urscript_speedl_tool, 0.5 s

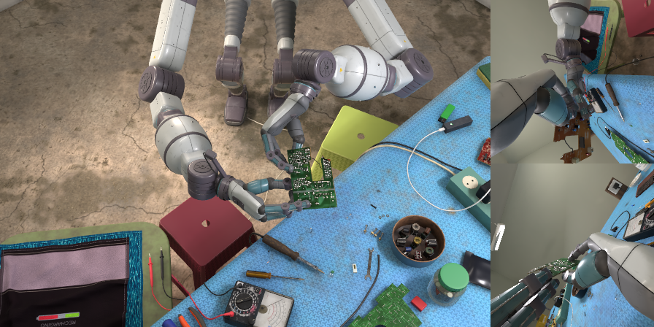R 129 1225 753, 97 -12 20, 20 -3 -98, 10, tips 33 48 153, 36 106 158, 7 51 136. L 114 1180 802, 24 41 -88, 97 -19 17, 0, tips 21 -54 151, 30 -64 155, 6 -62 154. Camera 1397, 0 83 56, 100 0 0

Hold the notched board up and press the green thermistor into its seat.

speedl(in_tool([-0.001, -0.001, -0.010, 0.00, 0.00, 0.00]), a=5) # right
rq_move(255) # right
set_thumb([-0.003, -0.013, 0.004]) # right
set_index([0.002, -0.023, -0.001]) # right
set_middle([0.000, 0.000, 0.000]) # right
speedl(in_tool([0.000, 0.000, 0.000, 0.00, 0.00, 0.00]), a=5) # left
rq_move(255) # left
set_thumb([0.000, 0.000, 0.000]) # left
set_index([0.000, 0.002, -0.002]) # left
set_middle([0.000, 0.002, 0.000]) # left
